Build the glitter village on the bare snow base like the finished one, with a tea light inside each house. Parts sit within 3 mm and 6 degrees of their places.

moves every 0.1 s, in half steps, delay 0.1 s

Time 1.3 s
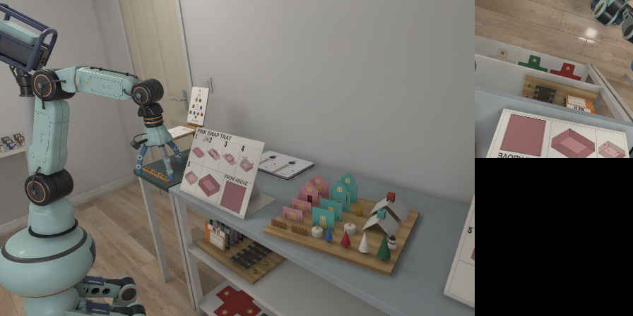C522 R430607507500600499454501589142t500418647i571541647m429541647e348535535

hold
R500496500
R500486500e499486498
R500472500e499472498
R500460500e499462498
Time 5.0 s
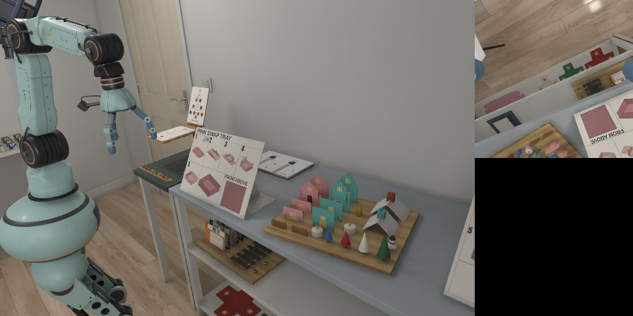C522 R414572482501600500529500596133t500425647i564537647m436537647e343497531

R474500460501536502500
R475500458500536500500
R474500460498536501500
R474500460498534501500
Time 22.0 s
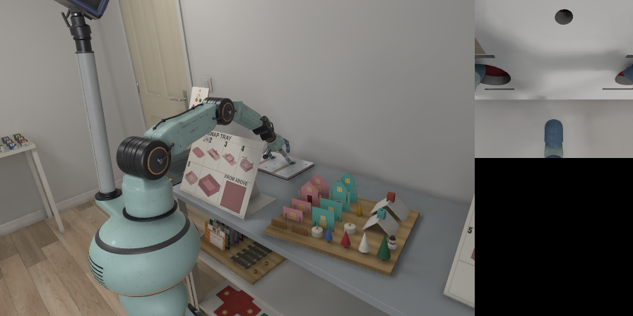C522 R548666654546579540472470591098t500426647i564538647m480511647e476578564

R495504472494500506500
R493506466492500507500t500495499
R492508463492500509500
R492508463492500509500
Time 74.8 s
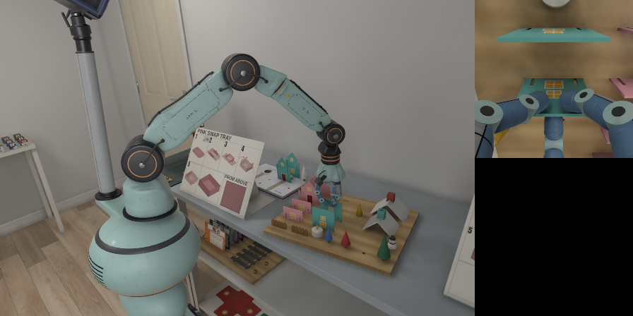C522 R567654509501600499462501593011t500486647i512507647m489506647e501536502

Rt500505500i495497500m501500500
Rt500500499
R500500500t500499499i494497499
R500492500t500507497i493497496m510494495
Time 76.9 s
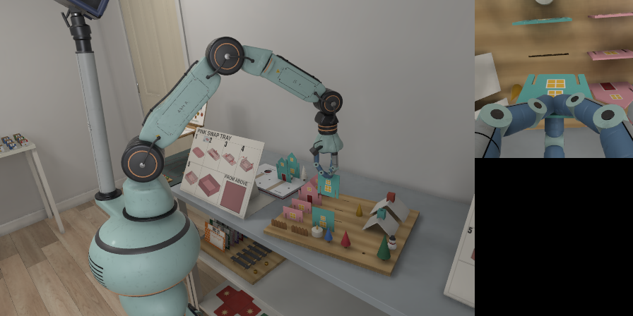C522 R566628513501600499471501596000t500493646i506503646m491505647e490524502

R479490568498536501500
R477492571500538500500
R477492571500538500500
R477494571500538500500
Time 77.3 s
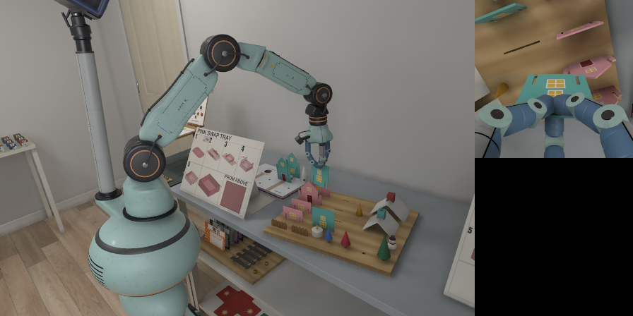C522 R561626528501600498498502600000t500493646i506503646m491505647e487522509

R479494568500538500500
R479492570500538500500
R479492570500538500500
R477492571500538500500
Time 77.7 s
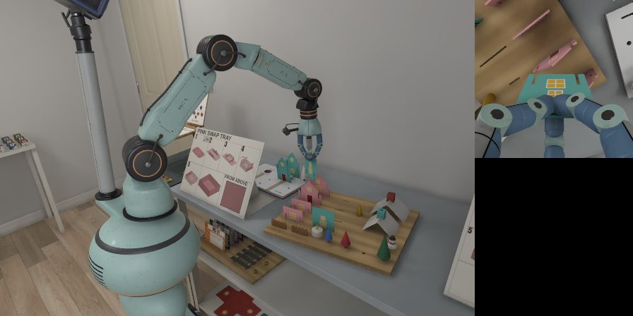C522 R557624544501600497526502597000t500493646i506503646m491505647e485523515

R477492571500538500500
R477494571500538500500
R479494570499538498500
R479492568499538498500
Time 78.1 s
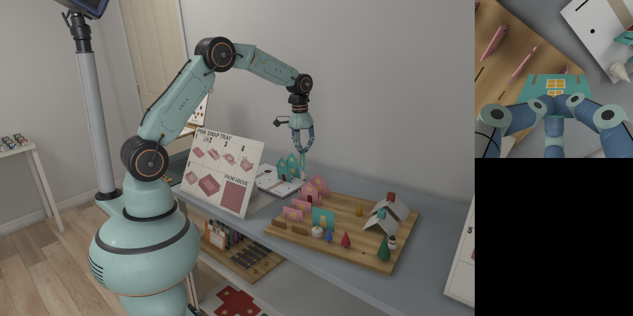C522 R552622559500600497553503585000t500493646i506503646m491505647e483525522

R479492568500538500500
R479494570500538500500
R479492570499538498500
R477492571499538498500
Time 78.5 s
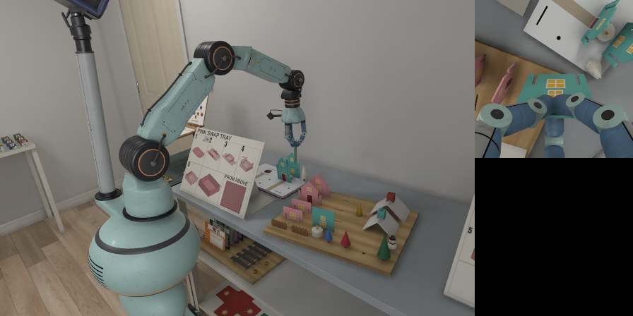C522 R547621574500600496575503567000t500493646i506503646m491505647e481528529

R477492571499538498500
R479494568500538500500
R479494568502538499500
R479500568501536497500
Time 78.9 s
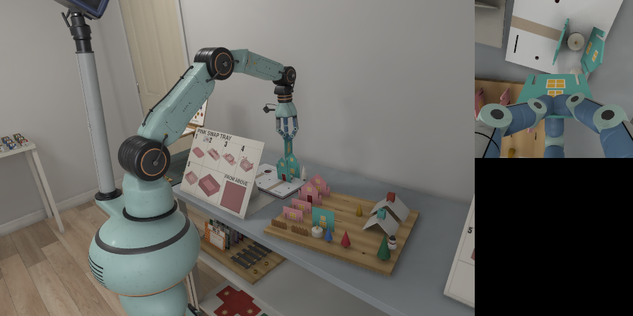C522 R543619589500600495590502543000t500493646i506503646m491505647e480533537

R480508561499532498500
R486532547499526498500
R491552530500516500500
R494554515500508500500
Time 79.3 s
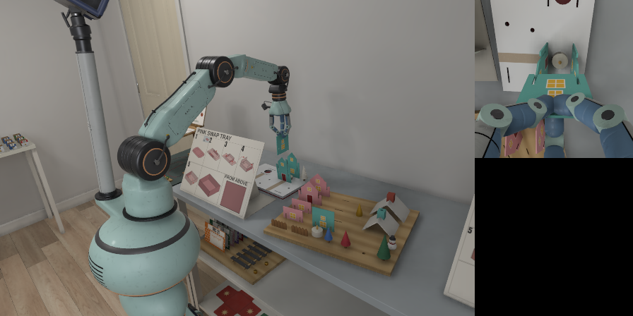C522 R539622602501600495598501520000t500493646i506503646m491505647e480541545

R499542504
R500524500
hold
hold
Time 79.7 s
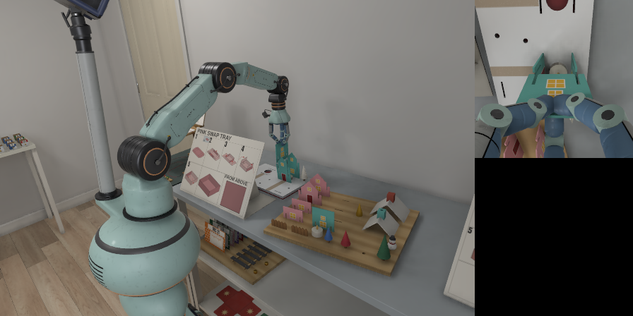C522 R538631604500600494599501516000t500493646i506503646m491505647e481545547

hold
R501502497
R503504497
R502508499498500501500
R500510500
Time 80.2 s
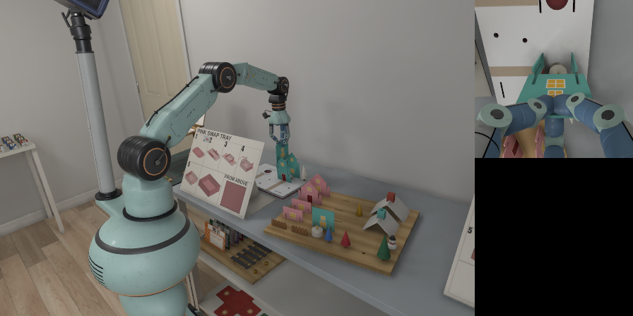C522 R539631604500600495599500516000t500493646i506503646m491505647e481545547

R500512500
R502514499
R502524499
R500534500
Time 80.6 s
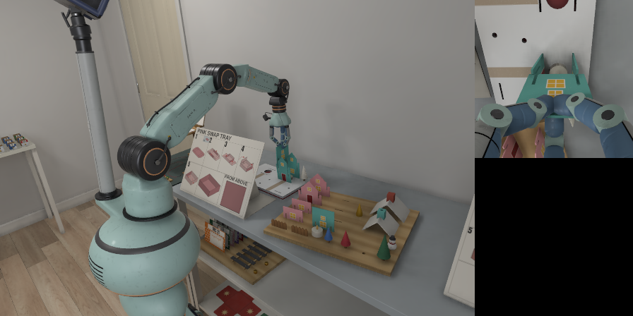C522 R539634604500600494599501516000t500493646i506503646m491505647e482547547

R500540500
R500540500
R500530500
R498520501
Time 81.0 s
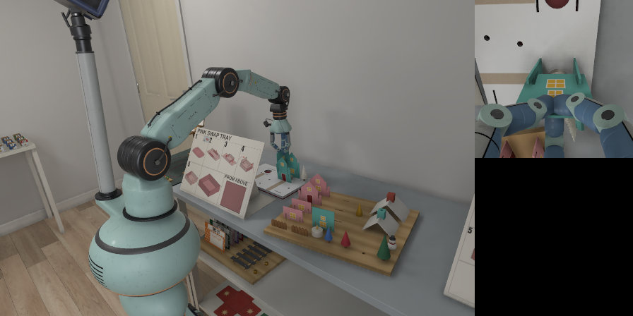C522 R539642604500600494599501516000t500493646i506503646m491505647e483550549

R500520500
R500524500
R503524501
R501522502
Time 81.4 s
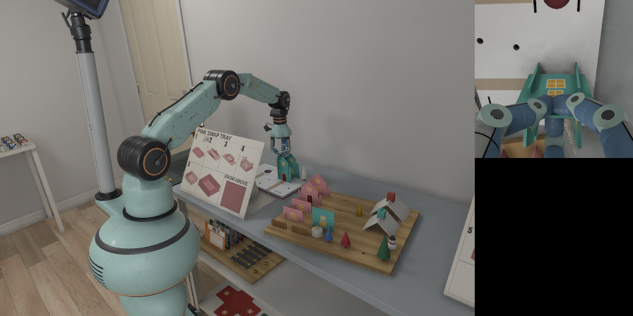C522 R539647604500600494599501516000t500493646i506503646m491505647e483553549

R500520500
R500514500
hold
R500502500
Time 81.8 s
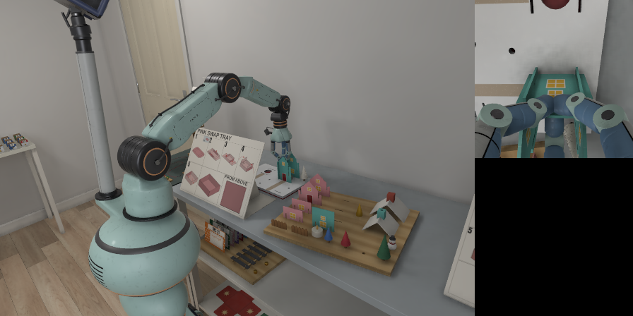C522 R539651604500600494599501516000t500493646i506503646m491505647e484555550

hold
hold
hold
hold
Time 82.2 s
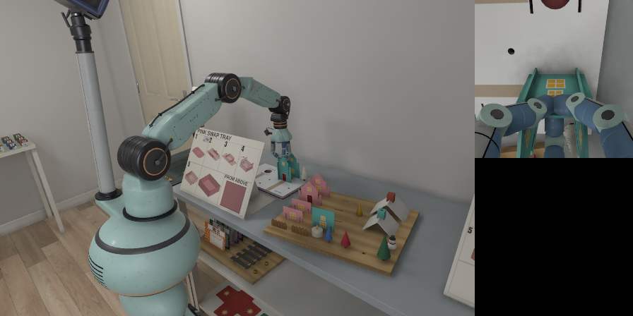C522 R539651604500600494599501516000t500493646i506503646m491505647e484555550

hold
hold
hold
hold
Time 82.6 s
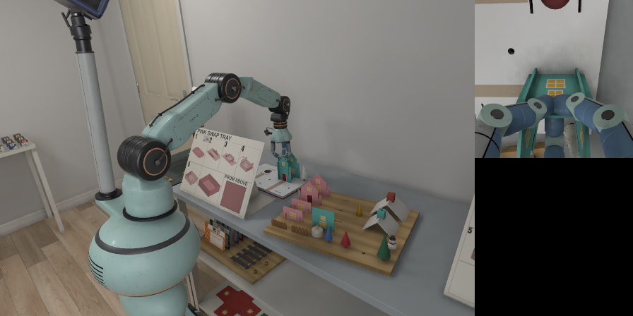C522 R539651604500600494599501516000t500493646i506503646m491505647e484555550

Rt500508496i490495494m511493493
R500502500t500501500i499499500m501499500
Rt500498500i502501500m498501500
Rt500496500i503502500m497502500
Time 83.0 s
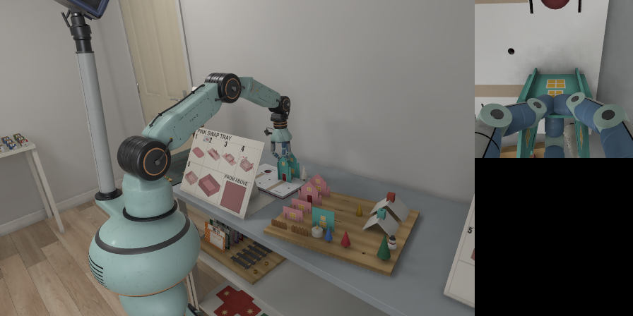C522 R539651604500600494599501516001t500493646i506503646m491506647e484555550

Rt500493499i506504499m495503499
R500498500t500493500i506504500m495503499
R500486500m498501499
R502470499
